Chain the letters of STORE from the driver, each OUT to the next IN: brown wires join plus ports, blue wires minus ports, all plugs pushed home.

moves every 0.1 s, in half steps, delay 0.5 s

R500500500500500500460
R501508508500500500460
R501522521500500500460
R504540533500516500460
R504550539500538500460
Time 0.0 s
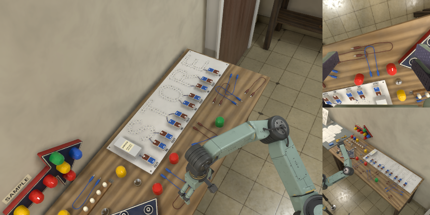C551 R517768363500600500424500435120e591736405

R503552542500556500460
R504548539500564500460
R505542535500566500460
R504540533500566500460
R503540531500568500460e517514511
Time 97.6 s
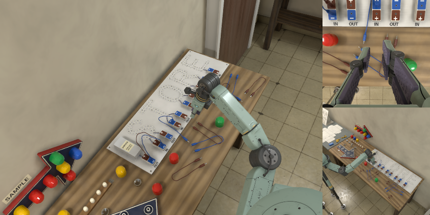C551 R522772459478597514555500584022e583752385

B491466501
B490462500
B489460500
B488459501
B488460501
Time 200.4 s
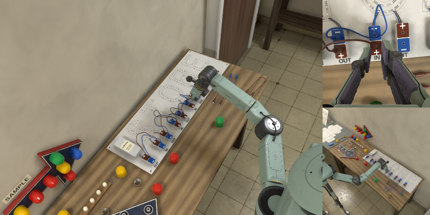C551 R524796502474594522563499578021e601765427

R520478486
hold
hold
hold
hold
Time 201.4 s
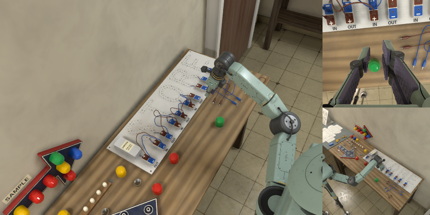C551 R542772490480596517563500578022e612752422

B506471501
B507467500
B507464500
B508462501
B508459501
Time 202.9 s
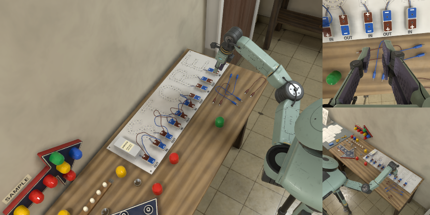C551 R558772534480597516563500578022e627752464

B501492500
hold
hold
hold
hold
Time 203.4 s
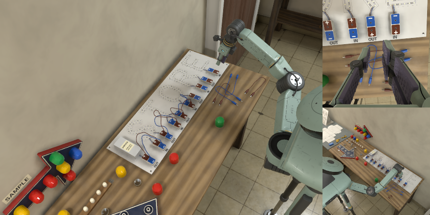C551 R563772547480597516563500578022e633752478

hold
hold
R497512486
R491526471498504501500
R487536460494524500500
R487540454485546499500
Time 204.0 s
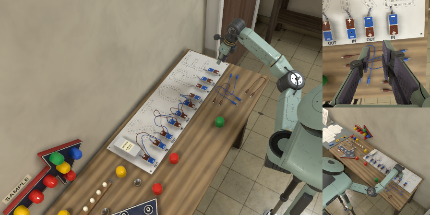C551 R564772548480597516563500578022e633752480

R489540455480558499500
R489538459480562499500
R488536464482564498500
R491534465483568496500
R492532467485566495500
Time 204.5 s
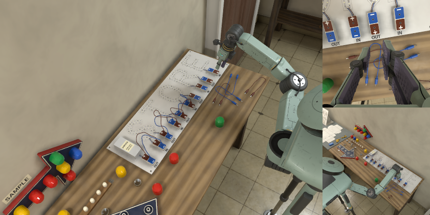C551 R562778541481597516572502570022e637754479

R492534467487566494500
R490538467487566494500
R490542467489566493500
R492546467491556493500
R492550467493546494500
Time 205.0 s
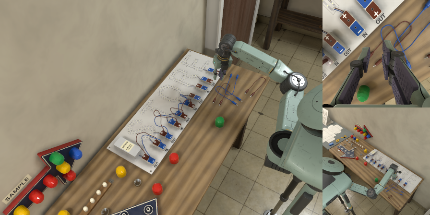C551 R559788531491599508598508516022e637755479

R493544477497526497500e505520502
R496534484e507520502
R499518492e506512500
Re501508502
hold
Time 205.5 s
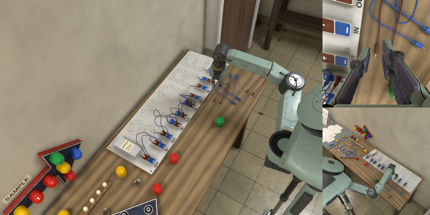C551 R557799522500600501592501461022e635756480

hold
R499520503
R500538504
R500548504498502501500
R501548502
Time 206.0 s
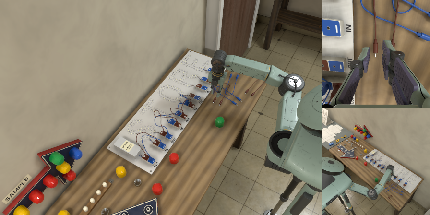C551 R556805519501600500589500454022e636759481

R500538500
R500526500
R500512500
hold
hold
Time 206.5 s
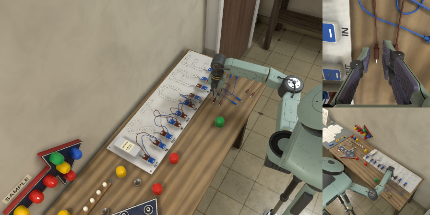C551 R556813520500600500588500453022e636763481

R500500500500500500488
R500500500
hold
hold
hold
hold
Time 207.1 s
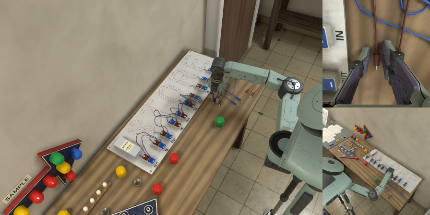C551 R556818519500600500588500453022e637766481

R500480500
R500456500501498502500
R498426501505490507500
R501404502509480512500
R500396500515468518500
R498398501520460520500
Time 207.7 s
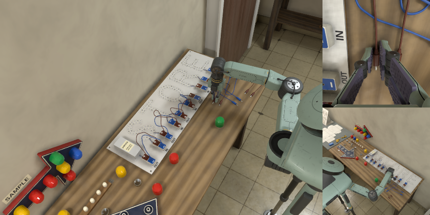C551 R556818519500600500588500453011e637766481

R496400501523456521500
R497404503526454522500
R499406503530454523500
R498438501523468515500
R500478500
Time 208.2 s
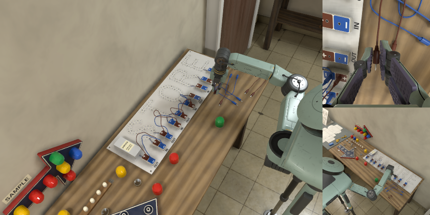C551 R556798520492599506594510466012e640758479

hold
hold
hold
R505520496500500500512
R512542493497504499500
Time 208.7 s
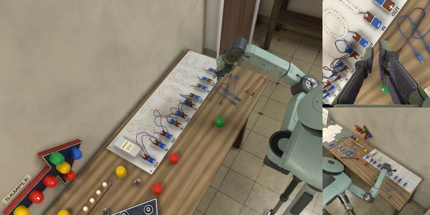C551 R555774520469593521595530508010e649755474

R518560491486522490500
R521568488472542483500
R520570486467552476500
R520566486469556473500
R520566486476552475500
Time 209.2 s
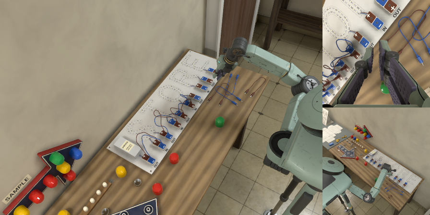C551 R556775520468592521595530509010e650756474

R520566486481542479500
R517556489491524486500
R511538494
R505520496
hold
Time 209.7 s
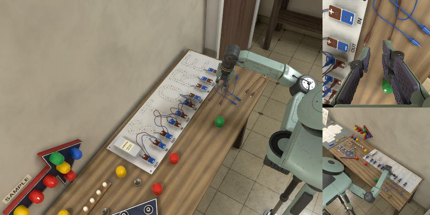C551 R560791517486599509595516475022e647756475

hold
hold
R501518502498500501500
R501538504
R501548504
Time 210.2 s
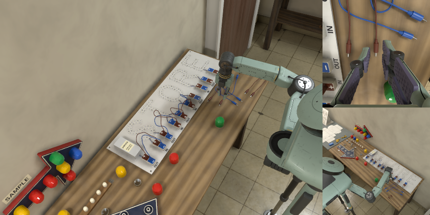C551 R565805514500600500587500450022e646758476

R501548502500502500500
R500538500
R500526500
R500510500
hold
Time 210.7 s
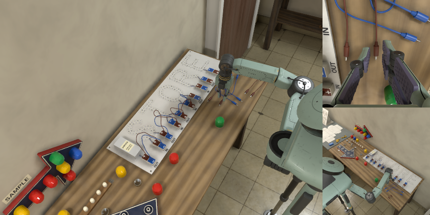C551 R565810515500600499587500450022e646760477

R500500500
R500500500500500500488
hold
hold
hold
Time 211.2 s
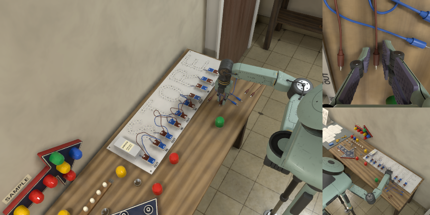C551 R565818515500600499586500450022e646764477

hold
hold
hold
hold
R500480500
R500456500501498502500e499486498
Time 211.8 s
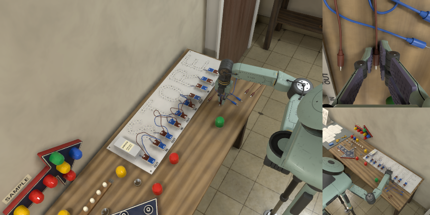C551 R565818515500600499586500450011e647764477

R500426500505486507500e508482493
R500406500511474513500e522474483
R499398498518462519500e534478477
R501404497524454523500
R502410499528448524500
R502412499532446522500
R501414497534446521500
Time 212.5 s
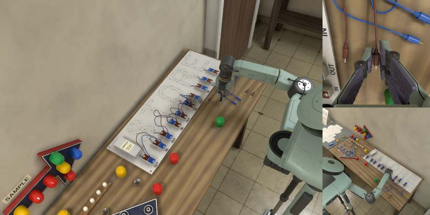C551 R565809515498600501588503453011e647761476

R502420495537448520500
R502422495541452519500
R504420494544452515500
R504418494548454514500
R506416493549458511500
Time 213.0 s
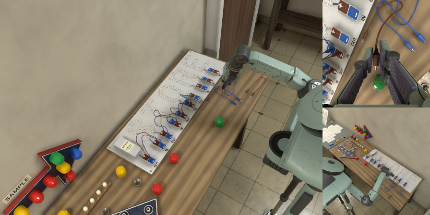C551 R565783514474595517596527497011e657759470

R507414491551460511500
R508410488550464509500
R510414488545470506500
R510420486538476505500
R508438488527484505500
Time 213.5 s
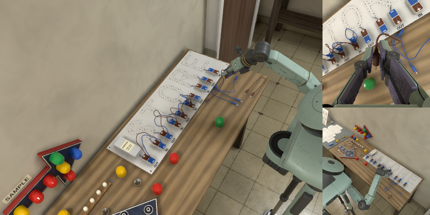C551 R566761513448578534580531551011e666765464

R504460494516492503500
R501480497509496501500
hold
R500500500
hold
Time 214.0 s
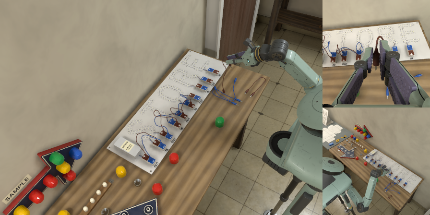C551 R568738509431557545558506581011e669769462

hold
hold
hold
hold
hold
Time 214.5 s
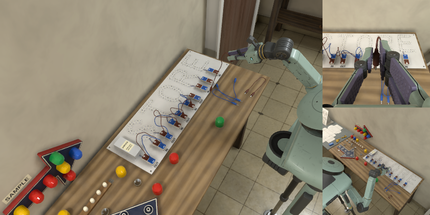C551 R569732508429552547555500584011e669768461

hold
hold
hold
hold
hold
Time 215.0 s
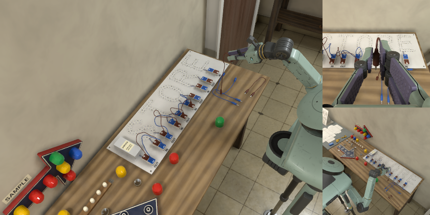C551 R569732509429552547555500584011e669768461

hold
hold
hold
hold
hold
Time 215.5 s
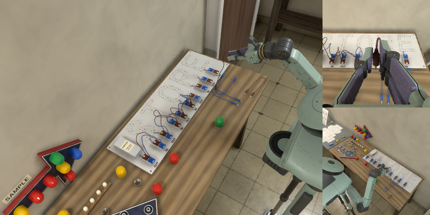C551 R569732509429552547555500584011e669768461

hold
hold
hold
hold
hold
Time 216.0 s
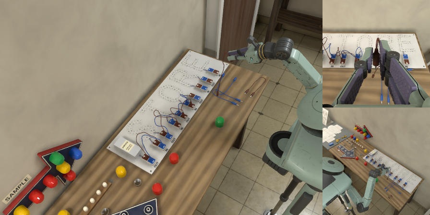C551 R569732509429553547555500584011e669768461

hold
hold
hold
hold
hold
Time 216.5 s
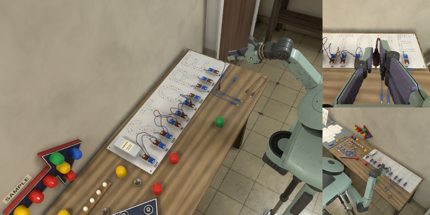C551 R569732509429553547555500584011e669768461

hold
hold
hold
hold
hold
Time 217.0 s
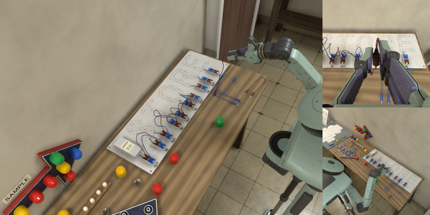C551 R569732509429553547555500584011e669768461

hold
hold
hold
hold
hold
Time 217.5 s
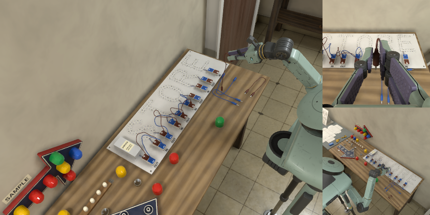C551 R569732509429553547555500584011e669768461

hold
hold
hold
hold
hold
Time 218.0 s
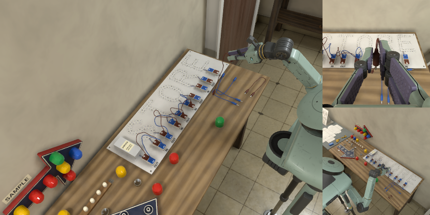C551 R569732509429553547555500584011e669768461

hold
hold
hold
hold
hold
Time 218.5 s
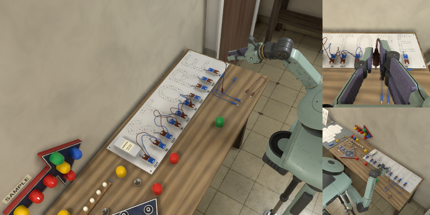C551 R569732509429553547555500584011e669768461

hold
hold
hold
hold
hold
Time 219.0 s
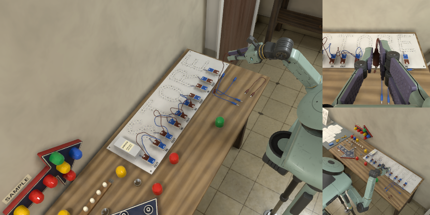C551 R569732509429553547555500584011e669768461

hold
hold
hold
hold
hold
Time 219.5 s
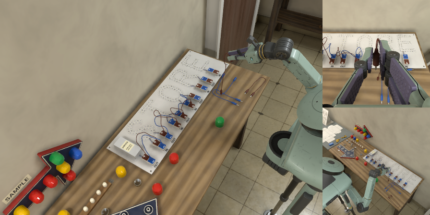C551 R569732509429553547555500584011e669768461

hold
hold
hold
hold
hold
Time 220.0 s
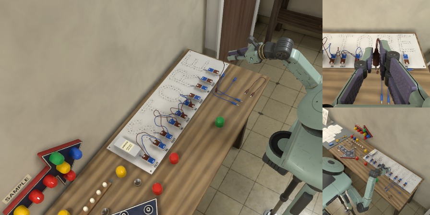C551 R569732509429553547555500584011e669768461

hold
hold
hold
hold
hold
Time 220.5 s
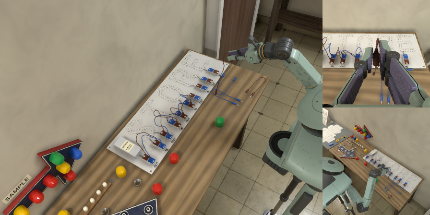C551 R569732509429553547555500584011e669768461

hold
hold
hold
hold
hold
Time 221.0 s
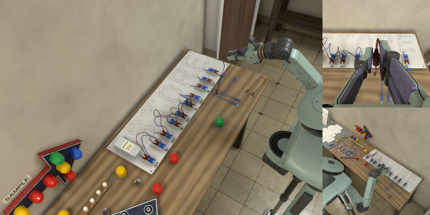C551 R569732509429553547555500584011e669768461

hold
hold
hold
hold
hold
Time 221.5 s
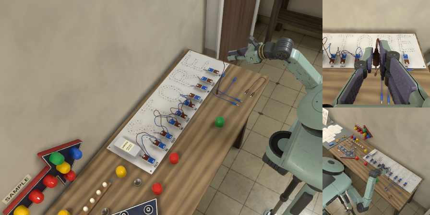C551 R569732509429553547555500584011e669768461

hold
hold
R500502500
R500518500
R498542501
R495572504
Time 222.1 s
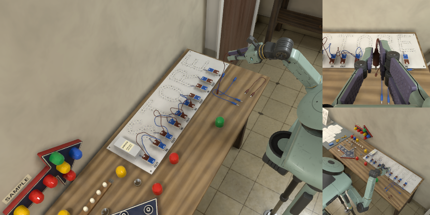C551 R569732509429553547555500584011e669768461

R489598506
R481608512
R470610518
R460606526
R454600530
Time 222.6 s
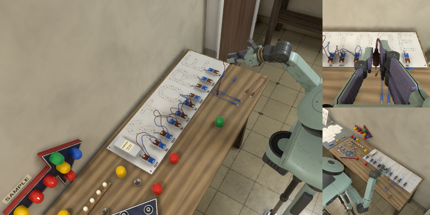C551 R569738509429552547555500584011e670771461

R444596538
R437586543
R433576549
R429570555
R426562560
